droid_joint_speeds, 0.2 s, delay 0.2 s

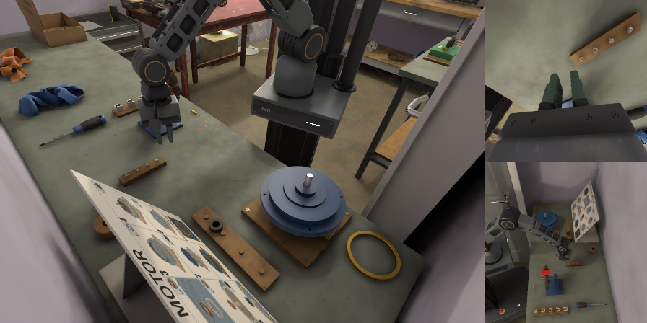R joints 27 39 94 7 47 101, 511 -213 92, 6 7 -100, 73 -68 -1, 18. Torso joints 493. Base. Camera 943 213 547, -67 -29 -68, -44 89 5

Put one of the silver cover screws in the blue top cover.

[0.05, 0.22, -0.08, -0.12, -0.14, 0.06, 0.81, 0.000, 0.000, 0.000, 0.00]
